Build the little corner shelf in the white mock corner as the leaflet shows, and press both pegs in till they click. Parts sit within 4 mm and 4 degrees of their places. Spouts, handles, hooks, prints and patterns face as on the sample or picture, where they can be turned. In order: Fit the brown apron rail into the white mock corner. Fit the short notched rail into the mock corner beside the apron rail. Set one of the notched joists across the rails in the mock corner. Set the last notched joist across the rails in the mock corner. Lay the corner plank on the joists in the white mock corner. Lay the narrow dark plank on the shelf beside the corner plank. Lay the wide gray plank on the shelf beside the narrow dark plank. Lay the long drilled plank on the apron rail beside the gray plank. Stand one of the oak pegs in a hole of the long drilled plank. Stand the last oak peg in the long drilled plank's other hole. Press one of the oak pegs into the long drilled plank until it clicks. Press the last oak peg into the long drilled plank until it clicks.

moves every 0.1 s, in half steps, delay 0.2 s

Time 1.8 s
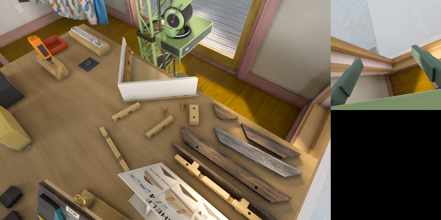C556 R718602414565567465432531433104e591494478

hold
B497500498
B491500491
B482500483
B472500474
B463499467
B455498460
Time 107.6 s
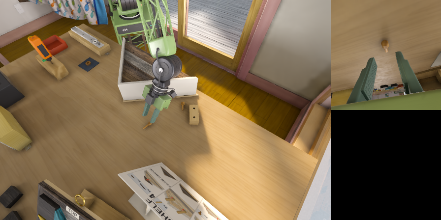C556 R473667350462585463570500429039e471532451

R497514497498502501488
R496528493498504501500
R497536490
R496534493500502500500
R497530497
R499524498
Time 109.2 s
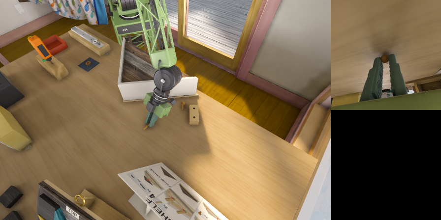C556 R472678348461585464568500427014e472540446

hold
R500480500
R501460502500504494500
R504438505502514480500
R508428506504522468500
R511424517505528459500
R518428527505530456500
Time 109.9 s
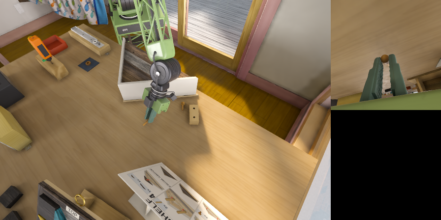C556 R473668349467588467563494422014e469534449

R523434536505532454500
R526442546505532454500
R531452558505530454500
R534460565505530454500
R533468569506528458500
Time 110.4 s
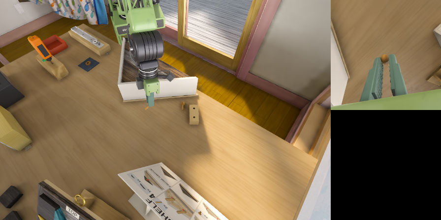C556 R479650358498597476531478408014e459519461

R533474569505526462500
R534478568503526463500
R530480564504524465500
R528482560505520469500
R526482559505520469500
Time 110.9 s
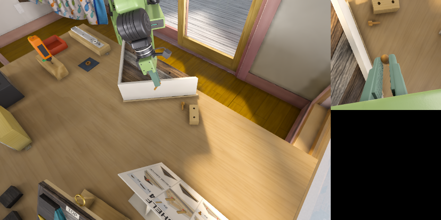C556 R488641376528593475497475403014e452506474

R525480557505520469500
R524480556504520471500
R525482552503520469500
R524488547503520469500
R521492543504520471500
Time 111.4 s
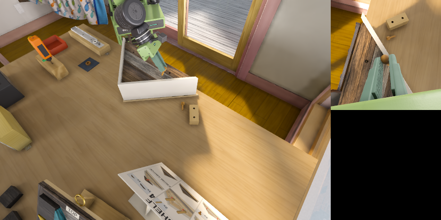C556 R495636392548583471472483405014e448498485

R517504533504520471500
R512520521504520471500
R509532511504518473500
R505534506501512483500
R501528502
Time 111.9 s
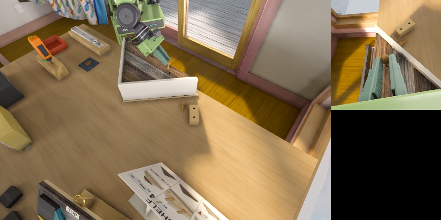C556 R499638401563568463452497412014e447497487

R502516499
R501504502500500500500
hold
hold
R500502500
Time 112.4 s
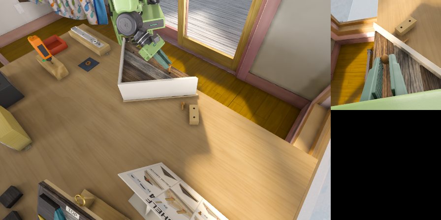C556 R500642402565565460449499414014e448500482

R500506500
R502510499502500499500
R502510499
R500510500
R500512500
R500512500
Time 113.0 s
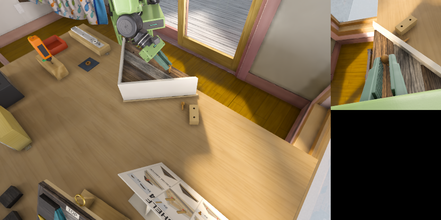C556 R500644402565565461449500414014e448501480

R500512500
R500510500
R500512500
R500512500
R500510500
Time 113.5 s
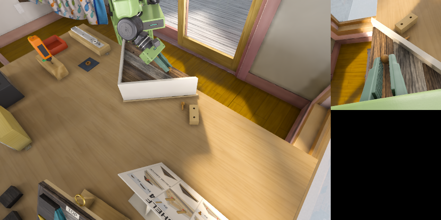C556 R500647402565565461449500414014e449503478

R500506500
hold
hold
hold
R500500500500500500500
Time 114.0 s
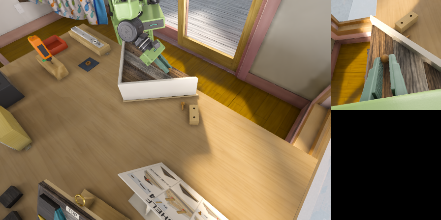C556 R500649402566564461448500414014e449504476

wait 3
R500500500500500500510
R500500500500500500509
hold
hold
R500494500
R500478500501500502500
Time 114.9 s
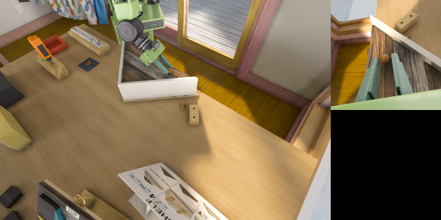C556 R500649402566564461448500414023e449504476

R502464493498500507500
R512464474487500519500
R519474455480500532500
R525480440478500542500
R528484431477500551540
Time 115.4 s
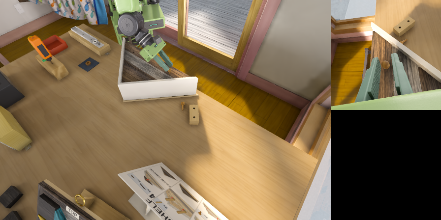C556 R501643399561567458449493414023e450500482

R532488426484500555500
R532490426488502557500
R527492427492504556500
R525498434497504555500
R519514448507504554500
